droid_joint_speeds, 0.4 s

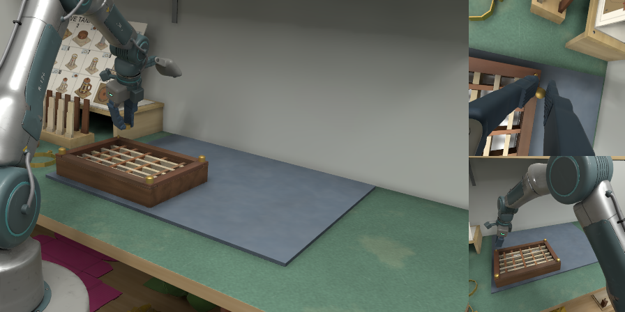R joints -23 32 87 17 40 106, 651 312 115, 28 32 -91, 96 -12 25, 16. Torso joints 78. Base. Camera -371 -696 506, 80 51 -32, 55 -83 6

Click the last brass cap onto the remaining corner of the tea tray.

[-0.10, 0.07, 0.00, 0.00, -0.08, 0.05, 1.00, 0.000, 0.000, 0.000, 0.000]
